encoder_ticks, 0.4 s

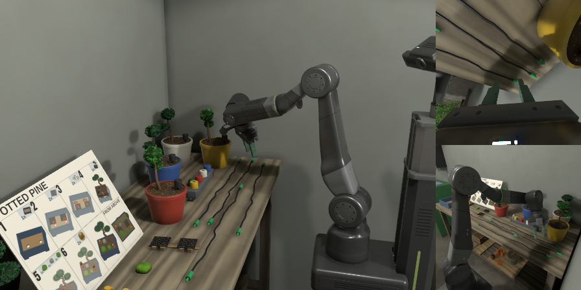R joints 17 24 83 -22 77 -50, 452 -268 91, -17 -33 -93, 64 -75 15, 40. Torso joints 258. Base. Camera 131 1424 692, 25 -92 -32, -97 -26 -1
2240,2322,2996,1796,2929,1479,40,258,0,0,2048

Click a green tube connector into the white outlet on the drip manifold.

2284,2329,3078,1612,2772,1276,40,258,0,0,2048
